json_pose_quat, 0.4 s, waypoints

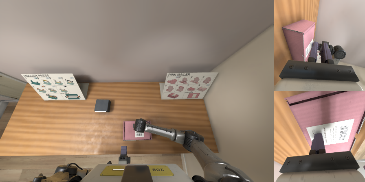R 222 -19 90, 0 0 -100, -100 -2 0, 0. L 72 94 135, 98 1 -18, 18 0 98, 14. Base. Head 0 69. Camera 216 0 907, 36 0 -93, 0 -100 0
{"right": {"position": [0.222, -0.019, 0.090], "rotation": [0.000, 0.713, -0.701, 0.001], "gripper": 0.000}, "left": {"position": [0.072, 0.094, 0.135], "rotation": [0.450, 0.539, 0.546, 0.456], "gripper": 0.014}, "base": [0.000, 0.000, 0.000], "head": [-0.002, 1.198]}

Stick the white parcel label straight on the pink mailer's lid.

{"right": {"position": [0.189, -0.021, 0.081], "rotation": [0.001, 0.713, -0.702, 0.000]}, "left": {"position": [0.068, 0.116, 0.141], "rotation": [0.451, 0.538, 0.546, 0.457]}}
